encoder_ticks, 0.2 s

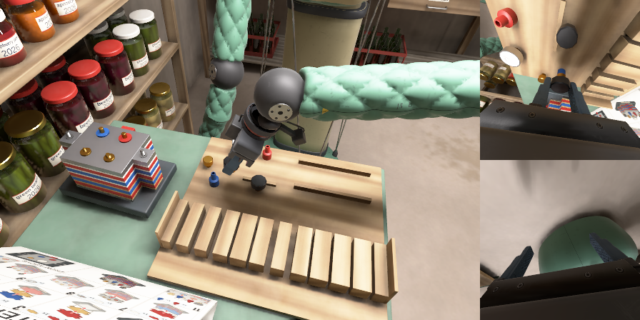R joints 23 -4 126 29 105 48 8, 267 -297 199, -36 34 -87, -87 -46 18, 110. L joints 67 35 -88 107 74 -60 -12, 702 -30 936, 5 -42 -91, 99 13 0, 35. Torso joints 814. Base. Camera 1115 158 1441, -62 -25 -74, -37 93 -1
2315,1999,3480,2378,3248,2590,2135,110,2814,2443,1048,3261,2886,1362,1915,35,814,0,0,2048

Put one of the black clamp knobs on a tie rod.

2312,2002,3478,2371,3246,2589,2140,110,2852,2408,1061,3267,2882,1320,2016,30,815,0,0,2048
